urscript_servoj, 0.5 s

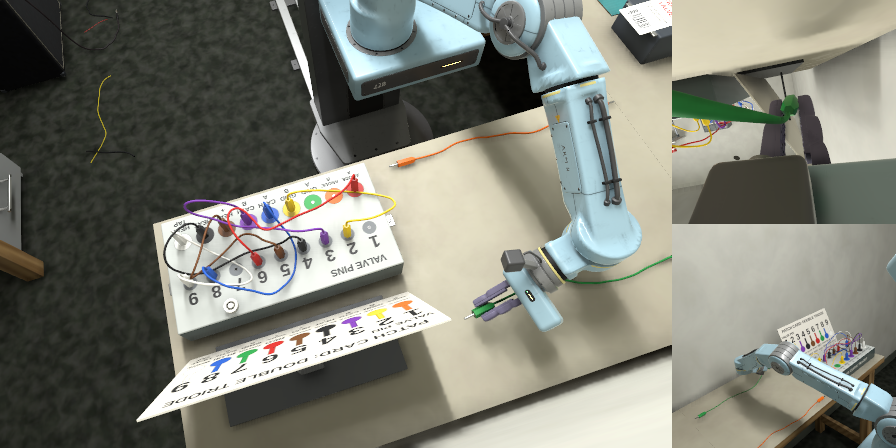R joints -15 66 -19 58 -70 79 -89, 753 -80 61, 11 -85 -51, 99 12 0, 13. Torso joints 453. Camera 871 -313 780, -42 7 -91, 30 95 -7
servoj([-0.2629, 1.1521, -0.3235, 1.0083, -1.2142, 1.3752, -1.5479])
rq_move(208)
set_torso([0.453])

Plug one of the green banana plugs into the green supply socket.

servoj([-0.0503, 0.7215, -0.1503, 1.3332, -0.8155, 1.3796, -1.7186])
rq_move(255)
